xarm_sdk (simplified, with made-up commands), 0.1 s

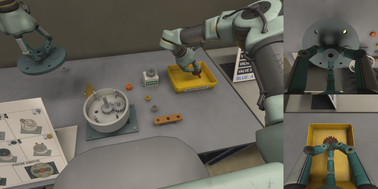R 586 -382 86, 0 -67 -74, -87 37 -33, 5, tips 0 -11 146, 10 5 147, -8 5 146. L 589 274 260, 0 0 -100, 50 -87 0, 33, tips 0 25 145, 22 -12 146, -21 -12 146. Camera 103 -14 569, 60 -11 -79, -18 -98 0
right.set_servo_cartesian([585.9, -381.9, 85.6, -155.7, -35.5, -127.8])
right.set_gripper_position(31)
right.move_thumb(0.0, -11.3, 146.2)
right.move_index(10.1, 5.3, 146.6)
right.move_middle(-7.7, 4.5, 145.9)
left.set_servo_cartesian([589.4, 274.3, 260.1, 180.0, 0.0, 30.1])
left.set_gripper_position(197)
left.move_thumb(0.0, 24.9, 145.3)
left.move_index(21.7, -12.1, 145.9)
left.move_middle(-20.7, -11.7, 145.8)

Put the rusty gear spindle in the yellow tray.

right.set_servo_cartesian([585.7, -374.2, 75.2, -155.5, -35.5, -127.9])
right.set_gripper_position(90)
right.move_thumb(1.0, 8.9, 133.2)
right.move_index(-15.1, -12.2, 125.6)
right.move_middle(15.4, -8.3, 128.8)
left.set_servo_cartesian([588.7, 274.5, 262.8, 180.0, -0.1, 30.1])
left.set_gripper_position(110)
left.move_thumb(2.0, -3.1, 130.3)
left.move_index(-13.3, 11.5, 117.4)
left.move_middle(7.4, 3.3, 127.8)
